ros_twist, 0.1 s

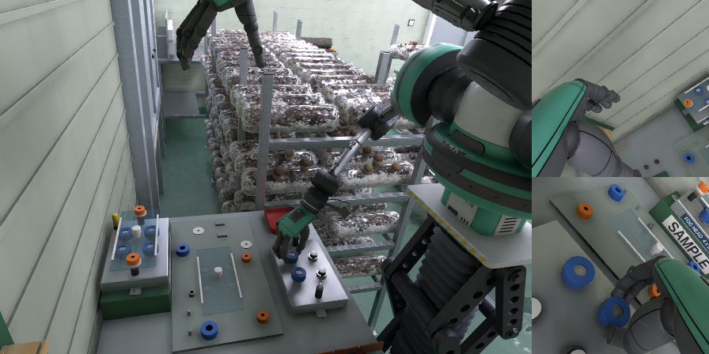R 325 -193 56, -1 1 -100, 95 32 0, 30, tips 13 24 124, 23 70 125, 6 69 125, -10 42 56, -22 41 51. L 533 -52 605, 0 0 -100, -100 0 0, 96, tips 15 12 123, 21 -106 124, 4 -106 125, -13 -107 122, -28 -104 102. Base. Camera 603 526 720, -22 -85 -48, -97 22 6

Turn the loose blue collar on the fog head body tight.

right_twist: {linear: {x: 0.003, y: -0.008, z: 0.005}, angular: {x: -0.02, y: -0.02, z: -1.82}}
right_gripper: {position: 0.015}
right_thumb: {thumb_x: 0.000, thumb_y: 0.000, thumb_z: 0.000}
right_index: {index_x: 0.000, index_y: 0.000, index_z: 0.000}
right_middle: {middle_x: 0.000, middle_y: 0.000, middle_z: 0.000}
right_ring: {ring_x: 0.000, ring_y: 0.000, ring_z: 0.000}
right_little: {little_x: 0.000, little_y: 0.000, little_z: 0.000}
left_twist: {linear: {x: 0.000, y: 0.000, z: 0.000}, angular: {x: 0.00, y: 0.00, z: 0.00}}
left_gripper: {position: 0.096}
left_thumb: {thumb_x: 0.000, thumb_y: 0.000, thumb_z: 0.000}
left_index: {index_x: 0.000, index_y: 0.000, index_z: 0.000}
left_middle: {middle_x: 0.000, middle_y: 0.000, middle_z: 0.000}
left_ring: {ring_x: 0.000, ring_y: 0.000, ring_z: 0.000}
left_little: {little_x: 0.000, little_y: 0.000, little_z: 0.000}
cmd_vel: {linear: {x: 0.000, y: 0.000}, angular: {z: 0.00}}
